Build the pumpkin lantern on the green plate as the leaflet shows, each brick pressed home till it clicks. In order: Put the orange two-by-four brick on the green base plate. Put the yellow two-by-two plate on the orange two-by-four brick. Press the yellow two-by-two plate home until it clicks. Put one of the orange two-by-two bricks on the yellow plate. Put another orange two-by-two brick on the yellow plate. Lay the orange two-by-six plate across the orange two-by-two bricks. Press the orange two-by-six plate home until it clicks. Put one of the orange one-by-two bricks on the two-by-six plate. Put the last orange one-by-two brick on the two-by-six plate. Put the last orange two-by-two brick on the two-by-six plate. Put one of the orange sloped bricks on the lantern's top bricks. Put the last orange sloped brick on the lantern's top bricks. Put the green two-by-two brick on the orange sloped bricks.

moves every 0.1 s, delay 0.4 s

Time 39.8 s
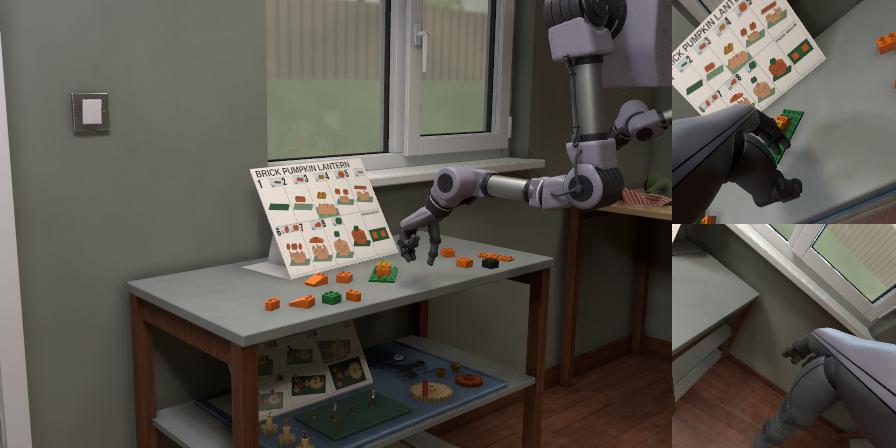C510 R691567801500600500436500577096t515488623i526605624m505606625r484606622l460602603e775492745 L552601696500600500571500429042t515482624i523424625m505425625r489460566l473463560e630547626

B512441501
B511441501
B511443500
B510448500
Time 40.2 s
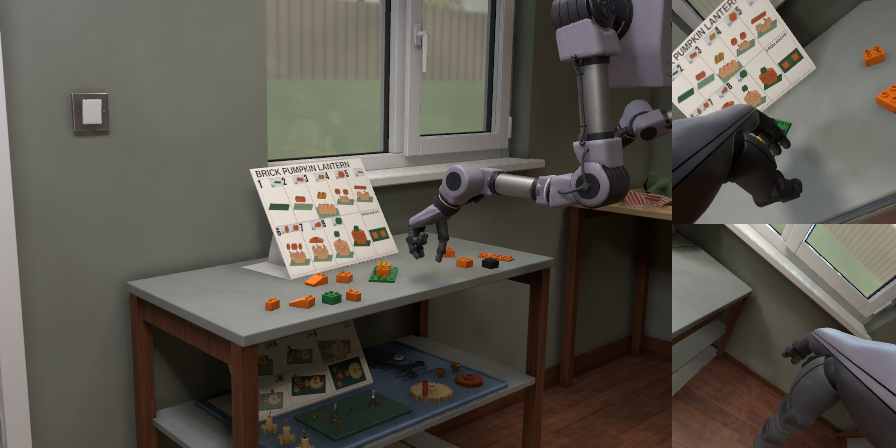C510 R699567811500600500436500577096t515488623i526605624m505606625r484606622l460602603e783492755 L559600706500600500571500429042t515482624i523424625m505425625r489460566l473463560e638547636

L499500500 B508458500
B506470500
B503484500
hold
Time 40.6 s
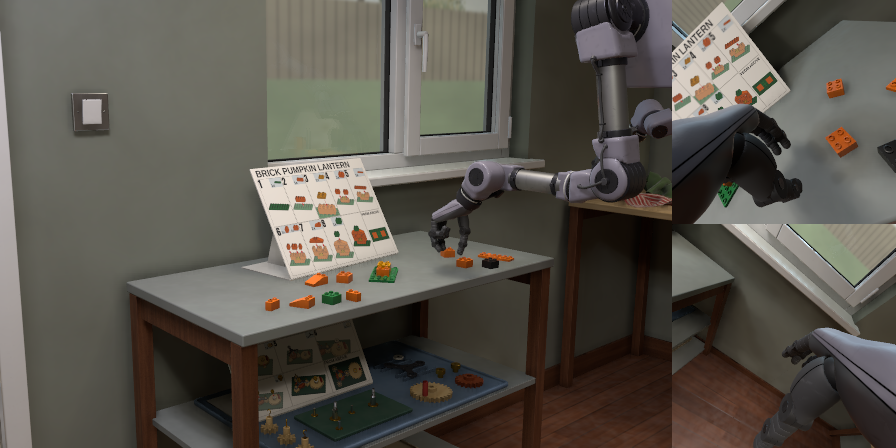C510 R716567832500600500436500577096t515488623i526605624m505606625r484606622l460602603e799492776 L576601726500600500571500429042t515482624i523424625m505425625r489460566l473463560e654547656

hold
hold
hold
hold
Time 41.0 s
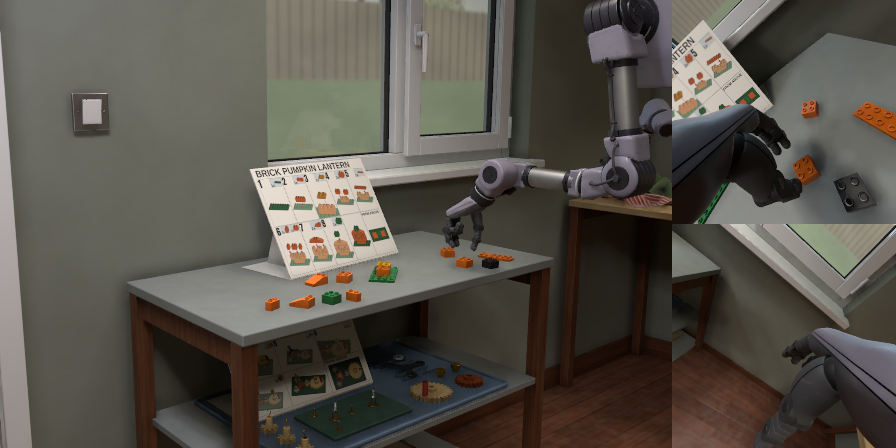C510 R725567843500600500436500577096t515488623i526605624m505606625r484606622l460602603e808491787 L586601738500600500571500430042t515482624i523424625m505425625r489460566l473463560e663547667

hold
L500508502
L501516503
L502519503
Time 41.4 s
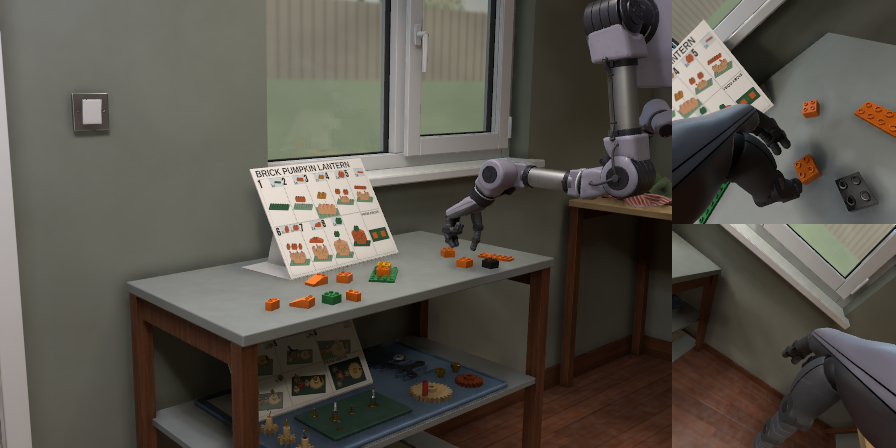C510 R724567843500600500436500577096t515488623i526605624m505606625r484606622l460602603e808492787 L585601737500600500571500429042t515482624i523424625m505425625r489460566l473463560e663547667

L501517501t500498500i500501500m500502500
L500515501t500495500i500505500m500505500
L499514500t500491500i499508500m500508500
L500509500500501500500t500491500i499507500m500505500
